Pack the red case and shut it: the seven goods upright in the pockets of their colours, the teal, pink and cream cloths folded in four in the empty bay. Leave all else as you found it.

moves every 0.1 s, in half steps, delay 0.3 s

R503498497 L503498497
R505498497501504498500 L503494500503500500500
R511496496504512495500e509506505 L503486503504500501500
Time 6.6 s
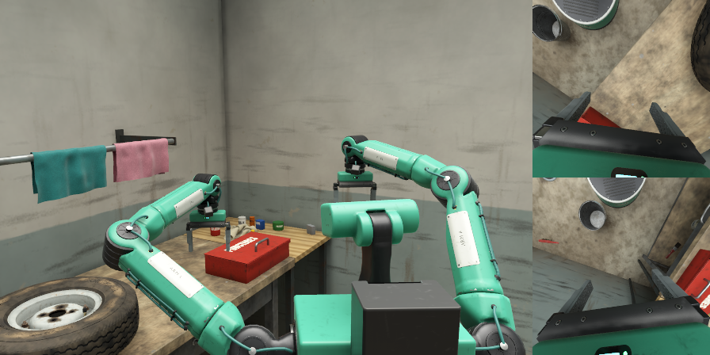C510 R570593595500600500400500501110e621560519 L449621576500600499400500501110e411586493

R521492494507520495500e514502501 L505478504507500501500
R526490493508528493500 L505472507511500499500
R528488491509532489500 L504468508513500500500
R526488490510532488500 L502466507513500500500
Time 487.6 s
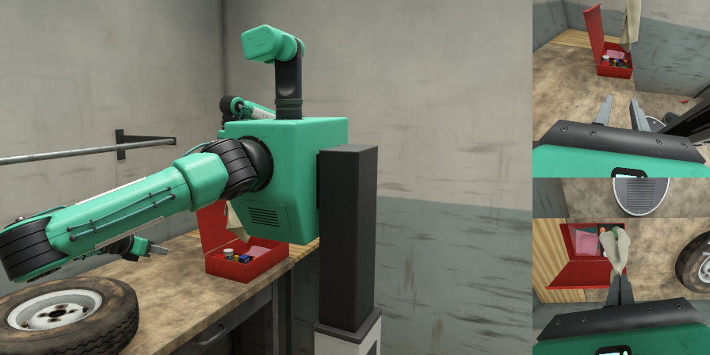C510 R461558627490599503465499406002e534532684 L417613556555542572580500440032e394565427

R469506465499466504500 L510504500517500488500
R471506466499466504500 L510502500513500490500e507522503
R469506465499466504500 L507500501508500493500
R469508465499466504500
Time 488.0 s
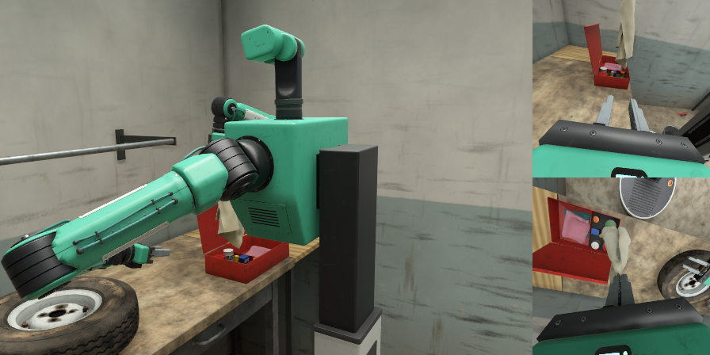C510 R454560620487599501488500401002e523534682 L418614557558528576580500439029e398573426

R469508465499466504500
R471506466499466504500
R471506466499466504500
R469506465499464504500e462508487
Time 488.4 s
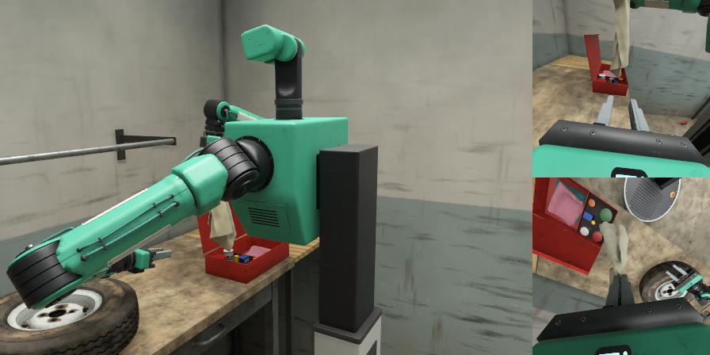C510 R446562611484599496518499402002e513536680 L420615557560518578580500439029e399576426

R471506466499466504500e463506485
R477504474499474504500e473506489
R485504483500482503500
R496500492
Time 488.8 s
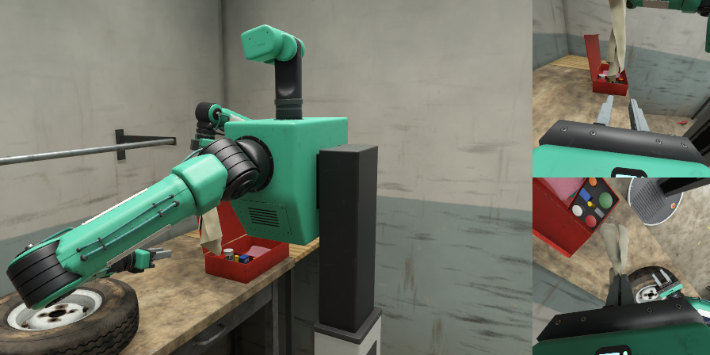C510 R439564605483598492540499408002e505538677 L420614557560518578580500439029e399576426

R503498497499498502500
R504498501
hold
hold
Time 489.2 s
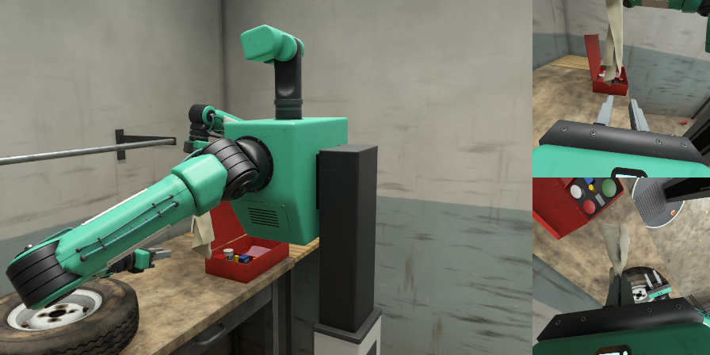C510 R434565600483598489555500417002e500539675 L419614557560518578580500439029e399576426

hold
hold
hold
hold
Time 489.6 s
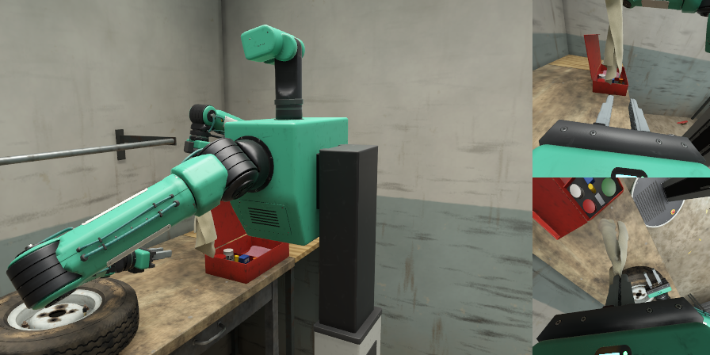C510 R434565600482598488555500417002e500539675 L420614557560518578580500439029e399576426

R504498501 L503498503
hold
hold
hold
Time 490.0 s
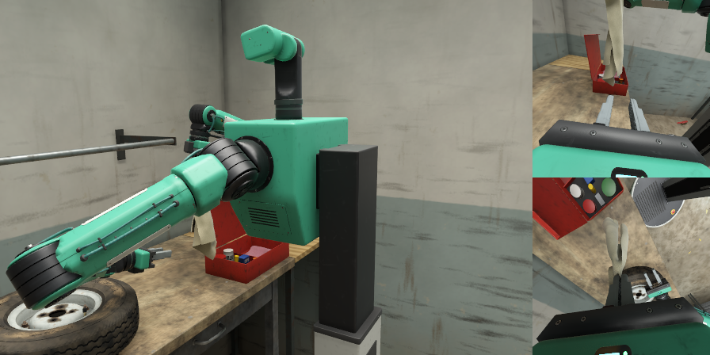C510 R434565600483598488555500417002e500539675 L420614557560518578580500439029e399576426

hold
hold
hold
hold
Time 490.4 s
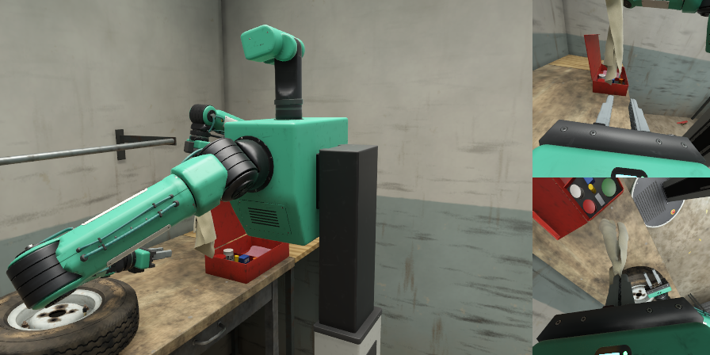C510 R434565600483598488555500417002e501539675 L420614558560518578580500439029e399576427

hold
hold
hold
hold
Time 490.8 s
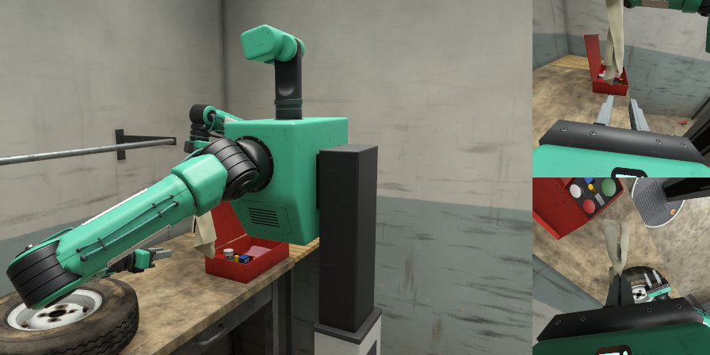C510 R434565600483598488555500417002e501539675 L420614558560518578580500439029e399576427

hold
hold
hold
hold
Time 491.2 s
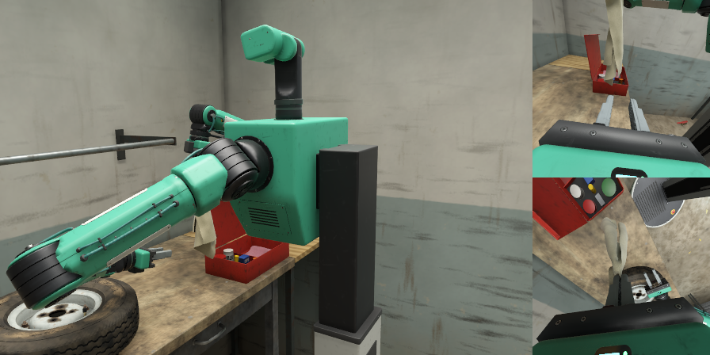C510 R434565600483598488555500417002e501539675 L420614558560518578580500439029e399576427

hold
hold
hold
hold
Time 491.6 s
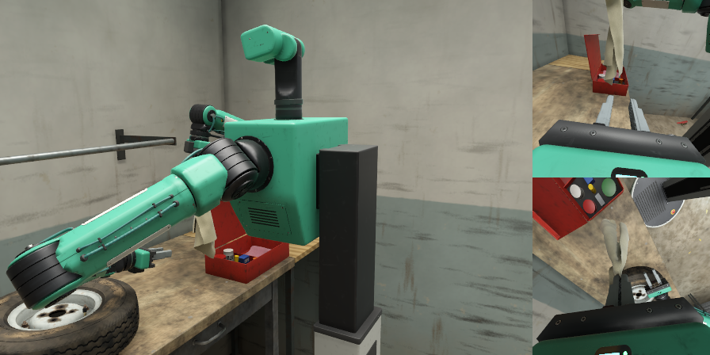C510 R434565600483598488555500417002e501539675 L420614558560518578580500439029e399576427

hold
hold
hold
hold
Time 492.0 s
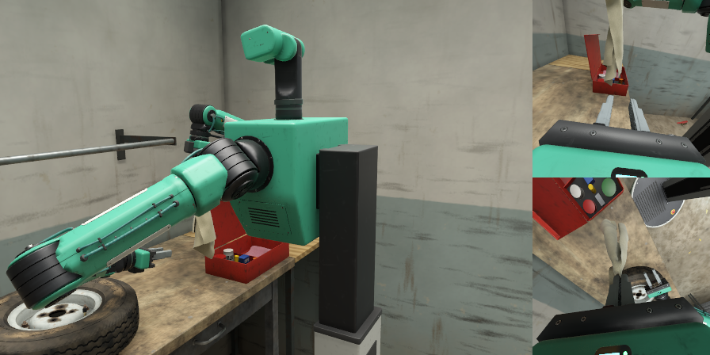C510 R434565600483598488555500417002e501539675 L420614558560518578580500439029e399576427

hold
hold
hold
hold
